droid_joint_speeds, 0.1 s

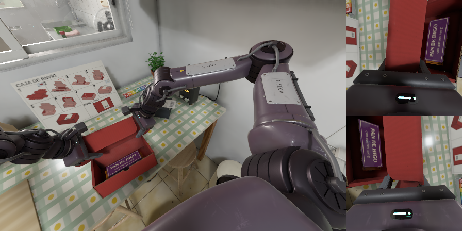R joints 111 51 -116 114 -45 5 59, 511 -102 136, 28 43 -86, 95 2 32, 59. L joints 110 45 -114 114 -46 1 68, 508 64 141, 30 -42 -86, -95 -2 -32, 60. Torso joints 629. Base. Camera 120 -44 591, 58 -39 -72, -56 -83 0

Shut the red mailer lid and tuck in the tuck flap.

[0.01, 0.18, 0.03, 0.36, -0.06, -0.17, 0.11, 0.47, 0.03, 0.19, 0.03, 0.38, -0.07, -0.16, 0.12, 0.47, 0.001, 0.000, 0.000, 0.00]
